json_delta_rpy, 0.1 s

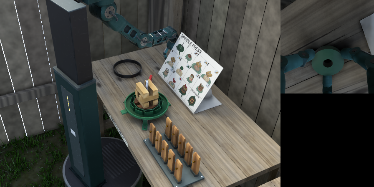R 637 32 20, 0 0 -100, -96 -28 0, 52, tips 0 -33 152, 31 18 154, -30 17 154. Base. Camera -806 -1302 1302, 51 59 -63, 76 -65 1

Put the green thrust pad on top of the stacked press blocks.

{"arm": {"position": {"x": -0.3, "y": 0.0, "z": 10.4}, "grip": 0.25}}
